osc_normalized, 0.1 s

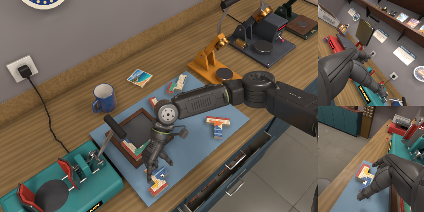R 503 -114 917, -37 20 -91, 47 88 0, 56, tips 12 -7 104, 12 86 105, 6 36 62, -8 34 55, -18 32 50. L 457 241 1162, 60 -80 -3, -80 -59 -8, 81, tips 13 10 103, 18 -89 104, 3 -89 105, -11 -90 102, -24 -88 86. Base. Camera 375 203 1700, 23 -57 -79, -93 -37 -1

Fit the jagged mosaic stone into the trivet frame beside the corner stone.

[0.000, -0.002, -0.037, 0.000, 0.000, 0.000, -0.24, 0.000, 0.039, -0.002, 0.000, -0.041, -0.001, 0.000, 0.000, 0.000, 0.000, 0.000, 0.000, 0.000, 0.000, 0.000, 0.000, 0.000, 0.000, 0.000, 0.000, 0.000, -1.00, 0.000, 0.000, 0.000, 0.000, 0.000, 0.000, 0.000, 0.000, 0.000, 0.000, 0.000, 0.000, 0.000, 0.000, 0.000, 0.000, 0.000, 0.000]
